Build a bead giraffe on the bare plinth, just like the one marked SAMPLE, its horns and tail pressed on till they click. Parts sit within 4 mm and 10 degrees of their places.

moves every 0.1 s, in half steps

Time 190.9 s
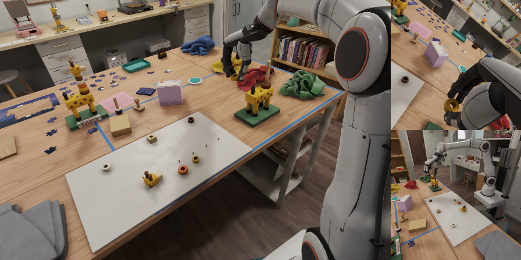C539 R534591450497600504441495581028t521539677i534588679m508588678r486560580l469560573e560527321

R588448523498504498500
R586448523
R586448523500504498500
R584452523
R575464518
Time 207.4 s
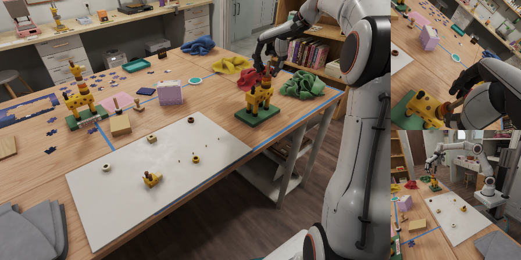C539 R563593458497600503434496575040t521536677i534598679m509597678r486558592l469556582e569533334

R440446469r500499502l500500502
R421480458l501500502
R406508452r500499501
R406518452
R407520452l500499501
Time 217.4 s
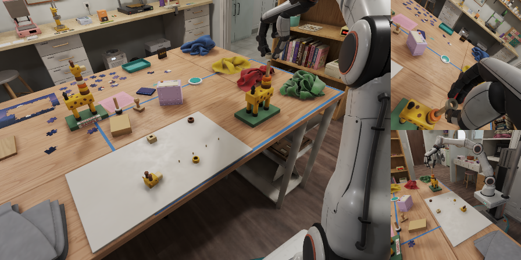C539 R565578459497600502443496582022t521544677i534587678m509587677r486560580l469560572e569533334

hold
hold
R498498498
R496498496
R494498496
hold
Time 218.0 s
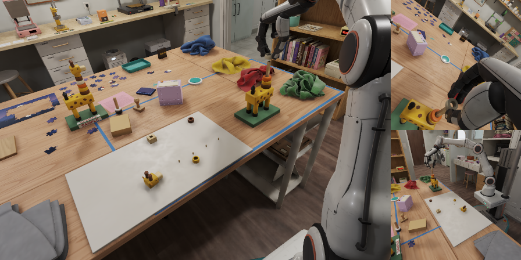C539 R564578459497600502443496582022t521544677i534587678m509587677r486560580l469560572e569533333

hold
hold
R504508496
R506520496498500500500
R504528496
R500534498498500500500
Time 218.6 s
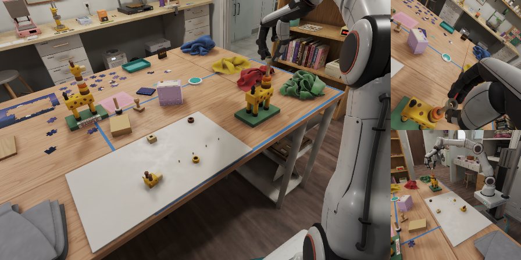C539 R565582459498600502443497582022t521544677i534587678m509587677r486560580l469560572e569533333

R500548498
R500562498
R500554498
R500536498
R500516496
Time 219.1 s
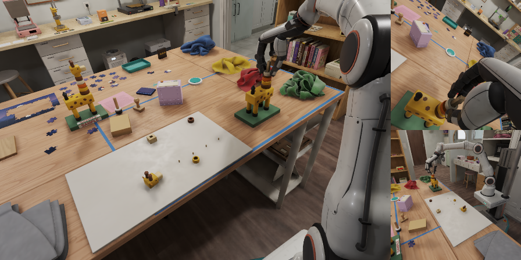C539 R565596459498600501443498582021t521544677i534587678m509587677r486560580l469560572e569532333

hold
R500498498
hold
hold
hold
Rt501508498i500495499m500497499
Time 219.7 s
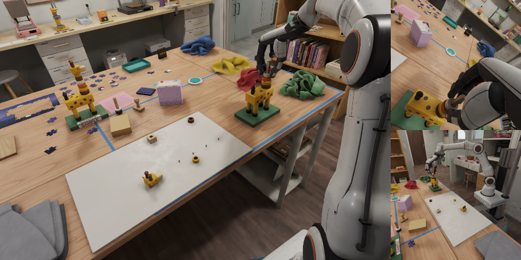C539 R565596459498600501443498582022t521544677i534587678m509587677r486560580l469560572e569532332

Rt500501500i500499500m500499500
Rt500499500i500501500m500501500
Rt500499500i499502500m500502500
Rt500498500i499502500m500502500
Rt500498500i500503500m500503500
Rt501494500i500506500m500506500r500500504l501498504
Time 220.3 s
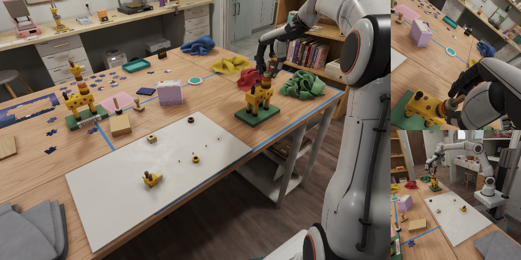C539 R565596459498600501443498582028t520541677i534591678m509590678r486560580l469560572e569532332

Rt501496499r500498505l500498504
Rr500498510l501497508
Rl500499505
R498488498r500499506l500500504
R498472498t500501500r500500503l501500502
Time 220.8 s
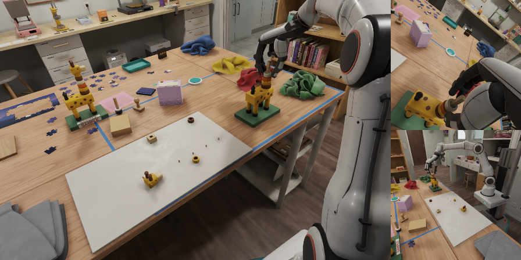C539 R565595459498600501443498582037t521537676i534596679m509595678r486557591l469557581e569532332

R480464494r500500503l501500502
R449470490l501500502
R419490485l500500502
R407516483l500499502
R401534482
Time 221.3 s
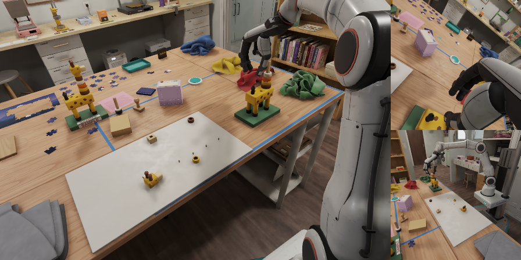C539 R547593456498600501443498582036t521538676i534596679m509595678r486557594l469556584e564530328

R401538482502500500500
R403538482l501500500
R401538482
R401538484
R403538484
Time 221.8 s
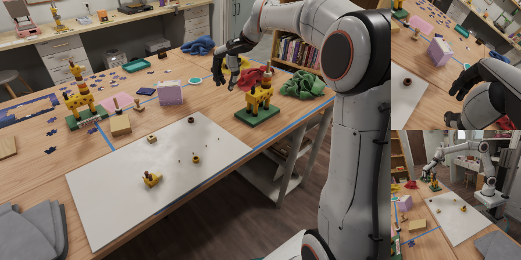C539 R520604451498600501443498582036t521538676i534596679m509595678r486557594l470556584e557528324

R403538482
R405538482
R403540482502500502500
R403540484
R413546485
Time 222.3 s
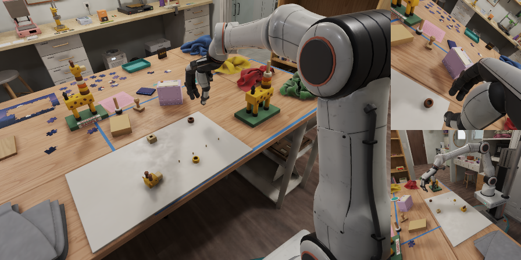C539 R494616447498600501443498582036t521538676i534596679m509595678r486557594l470556584e550529325

R431556488
R456560493502500502500
R480552494
R498532498
hold
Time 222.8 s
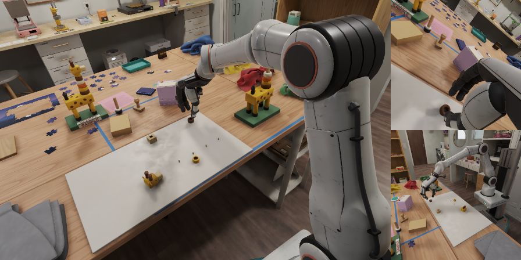C539 R486629445498600502443497582036t521538676i534596679m509595678r486557594l470556584e546531329

R502502500502500500500
hold
hold
R504516498
R506532498
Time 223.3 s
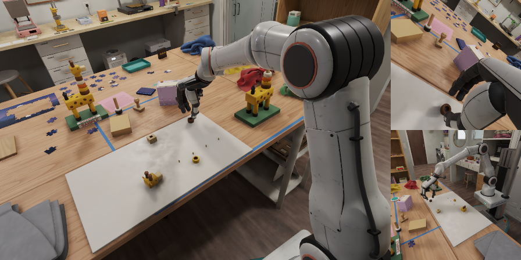C539 R486631445498600503443497582036t521538676i534596679m509595678r486557594l470556584e546531329

R504542498
R502536498
R502522500
hold
hold
R500502498t500501500i500495499m500498500
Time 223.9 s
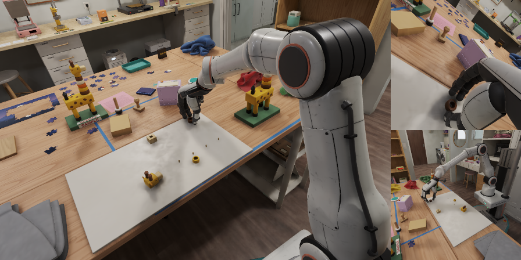C539 R486637446498600503443497582036t521538676i534596679m509595678r486557594l470556584e545533331

Rt500504500i500493499m500495500
hold
Ri500496500m500495500
Rt500504500i500496500m500495500
Rt500504500m500495500
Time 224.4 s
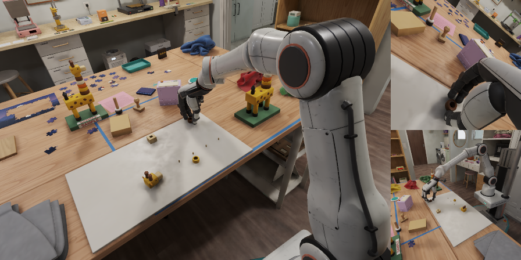C539 R486637445498600502443497582025t521540677i534587678m509587678r486557594l470556584e545533331

Rt500505500i500496500m500495500
Rt500506500i500496500m500495500
Rt500503500i500496500m500495500
Rt500505499i499499500m500499500
Rt501511497i499498499m500498498r500500497l500500498
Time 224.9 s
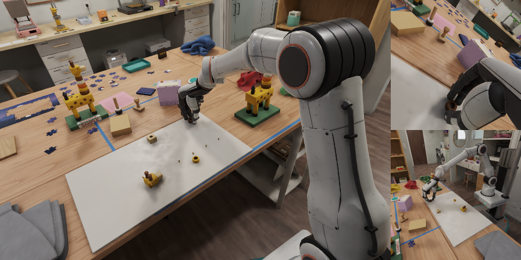C539 R486637445498600502443497582021t521541677i534584678m509583678r486557594l470556584e545533331

Rt501517496i499495498m500495497r500500496l501500496
R502500498t501517496i499493498m500494497r500500496
R502490498i499492498m499492497r500500496l501501496
R504478500r500500496l501501496
R516456501i498491497r500501496
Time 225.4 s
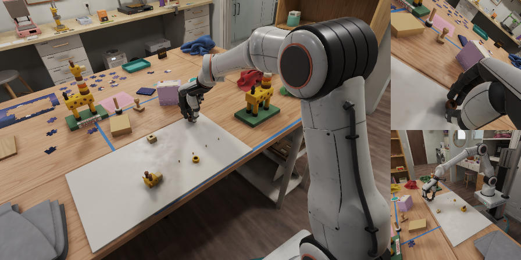C539 R487634446498600503443497582018t521544677i534585678m508582677r486557587l470557578e545532330

R534438503t502515496r500501496l500501497
R557432509
R577434512m500494498r500501496l500501497
R585438513
R587436513r499501497l500501498
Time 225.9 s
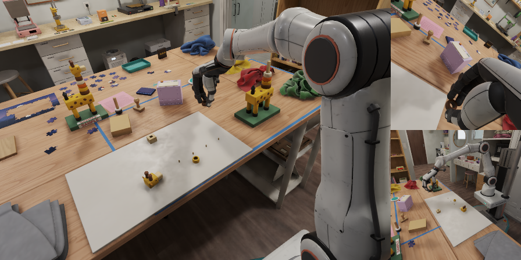C539 R504617449498600503443496582017t521544677i534584678m508582678r486558581l470558574e552529325

R587434513
R587436511r499502498l500501499
R585436511
R585436513
R585436513
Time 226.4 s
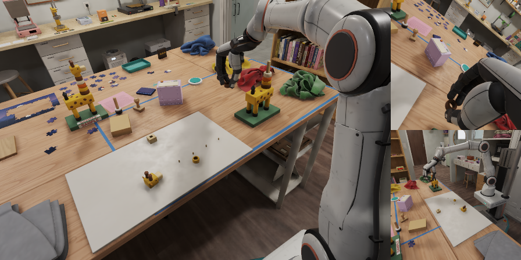C539 R525602452498600503443496582018t521544677i534584678m508582678r485560580l469559572e558528323

R585438511
R587436511
R585436513
R585438513
R585440511
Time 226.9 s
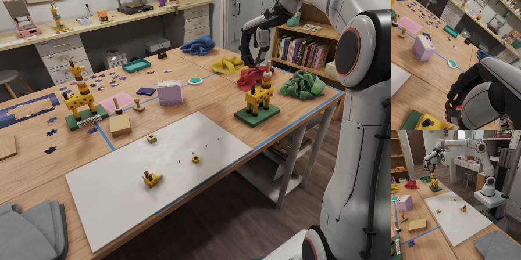C539 R551583456498600503443496582018t521544677i534584678m508582678r485560580l469559572e563529327

R583442511
R575454510
R550488508
R526516504
R506520500
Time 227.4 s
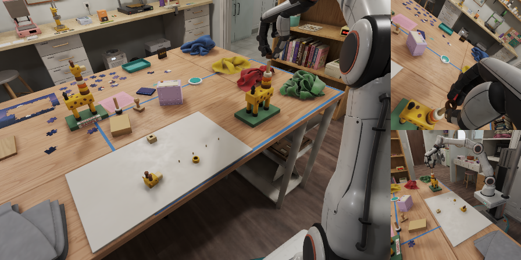C539 R565578459497600503443496582018t521544677i534584678m508582678r485560580l469559572e569533333

R500506498
hold
hold
R500506496
R500516496
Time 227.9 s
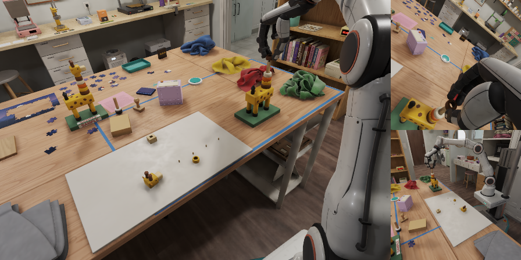C539 R565579459498600503443497582018t521544677i534584678m508582678r485560580l469559572e568532333

R500522498
R500524498
R500534498
R500544498
R500540498
